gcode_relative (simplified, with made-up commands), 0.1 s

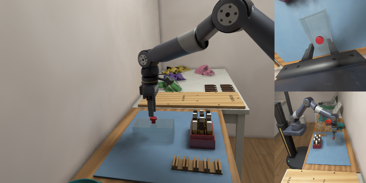R 629 -195 132, 1 0 -100, -13 99 0, 46. Base. Camera 360 604 463, 37 -89 -27, -93 -36 -8

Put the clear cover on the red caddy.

G91 G1 X0.0 Y-0.5 Z-5.5
